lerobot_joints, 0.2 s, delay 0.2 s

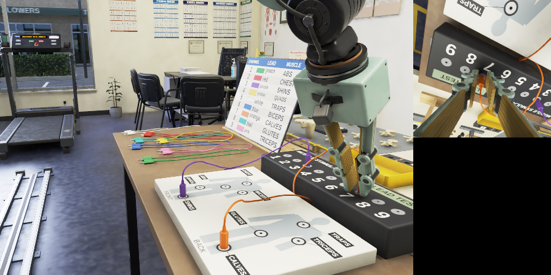R joints 42 67 58 34 47 -84, 932 -640 873, 43 16 -89, -34 94 0, 19. Torso joints 164. Base. Camera 454 -1122 1117, 33 91 -25, 94 -34 0
{"j1.pos": 42.5, "j2.pos": 66.8, "j3.pos": 58.1, "j4.pos": 33.6, "j5.pos": 47.0, "j6.pos": -84.1, "grip.pos": 11, "t1.pos": 163.6, "forward.pos": 0.0, "left.pos": 0.0, "turn_left.pos": 0.0}

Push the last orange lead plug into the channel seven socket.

{"j1.pos": 42.1, "j2.pos": 66.0, "j3.pos": 57.5, "j4.pos": 32.7, "j5.pos": 48.0, "j6.pos": -82.7, "grip.pos": 11, "t1.pos": 163.7, "forward.pos": -0.1, "left.pos": -0.2, "turn_left.pos": 0.0}
